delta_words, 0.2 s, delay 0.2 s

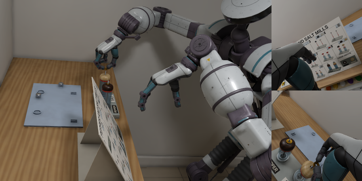R -70 632 1587, -1 100 0, -87 0 -50, 4, tips 24 40 133, 27 73 135, 9 55 81. L 164 557 1125, 0 100 0, 95 0 31, 119, tips 22 14 152, 30 -130 154, 6 -130 154. Base. Camera 809, 6 42 91, 99 -13 0

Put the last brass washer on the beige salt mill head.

R right 1 down 5 near 3 close 4t500504499i501496498m500500501 L right 0 B500500500
